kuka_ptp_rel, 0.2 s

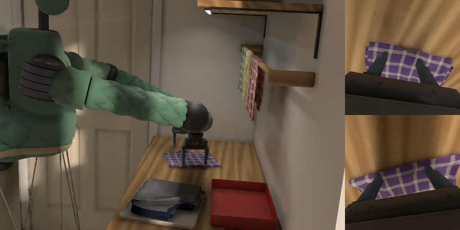R joints 78 3 -102 78 80 -74 -8, 748 234 825, 0 0 -100, -100 7 0, 100. L joints 68 64 -88 102 76 -75 -54, 723 435 848, 0 0 -100, 100 -7 0, 67. Torso joints 753. Base. Camera 250 -1641 1529, 19 95 -23, 98 -18 5

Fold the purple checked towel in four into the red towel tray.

R: PTP_REL {A1 0.24, A2 0.00, A3 0.21, A4 0.12, A5 0.20, A6 -0.39, A7 0.04}
R: GRIP(96.3)
L: PTP_REL {A1 0.04, A2 -1.57, A3 0.41, A4 -1.05, A5 0.04, A6 -0.02, A7 0.36}
L: GRIP(65.8)
